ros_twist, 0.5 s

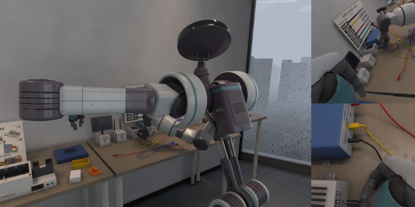R 840 -61 829, 59 48 -65, -13 -73 -67, 0, tips 24 45 133, 29 65 136, 9 56 79. L 598 486 1086, 15 -10 -98, -60 78 -17, 9, tips 21 -37 153, 23 -79 155, 9 -54 93. Base. Camera -573 737 1425, 81 -55 -18, -56 -83 0

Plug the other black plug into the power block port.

right_twist: {linear: {x: 0.005, y: 0.000, z: 0.007}, angular: {x: 0.00, y: 0.07, z: 0.00}}
right_gripper: {position: 0.000}
right_thumb: {thumb_x: 0.000, thumb_y: 0.008, thumb_z: -0.004}
right_index: {index_x: 0.000, index_y: -0.006, index_z: -0.004}
right_middle: {middle_x: 0.000, middle_y: 0.000, middle_z: 0.000}
left_twist: {linear: {x: 0.000, y: 0.000, z: 0.000}, angular: {x: 0.00, y: 0.00, z: 0.00}}
left_gripper: {position: 0.009}
left_thumb: {thumb_x: 0.000, thumb_y: 0.000, thumb_z: 0.000}
left_index: {index_x: 0.000, index_y: 0.000, index_z: 0.000}
left_middle: {middle_x: 0.000, middle_y: 0.000, middle_z: 0.000}
cmd_vel: {linear: {x: 0.000, y: 0.000}, angular: {z: 0.000}}
